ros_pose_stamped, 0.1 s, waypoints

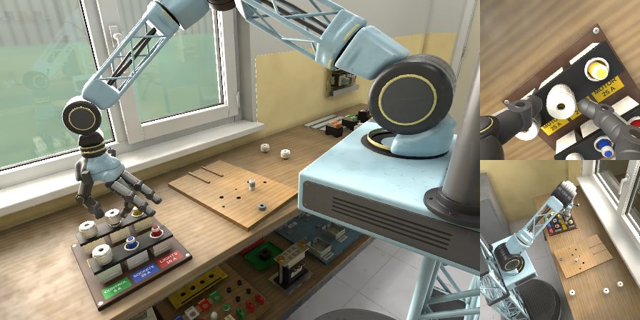R 680 369 97, -1 0 -100, -79 -61 1, 47, tips 0 -36 176, 30 125 157, 0 34 178, -30 125 157. Camera -50 644 544, 60 -69 -41, -77 -64 -5
pose: {position: {x: 0.6796, y: 0.3689, z: 0.0965}, orientation: {x: 0.898, y: -0.440, z: -0.002, w: 0.003}}
gripper: {position: 0.0469}
thumb: {thumb_x: 0.0000, thumb_y: -0.0360, thumb_z: 0.1757}
index: {index_x: 0.0303, index_y: 0.1247, index_z: 0.1568}
middle: {middle_x: 0.0000, middle_y: 0.0342, middle_z: 0.1781}
ring: {ring_x: -0.0303, ring_y: 0.1246, ring_z: 0.1568}

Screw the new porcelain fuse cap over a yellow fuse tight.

pose: {position: {x: 0.6799, y: 0.3686, z: 0.0966}, orientation: {x: 0.898, y: -0.441, z: -0.002, w: 0.003}}
gripper: {position: 0.0442}
thumb: {thumb_x: 0.0000, thumb_y: -0.0314, thumb_z: 0.1757}
index: {index_x: 0.0303, index_y: 0.1238, index_z: 0.1577}
middle: {middle_x: 0.0000, middle_y: 0.0307, middle_z: 0.1790}
ring: {ring_x: -0.0303, ring_y: 0.1239, ring_z: 0.1575}
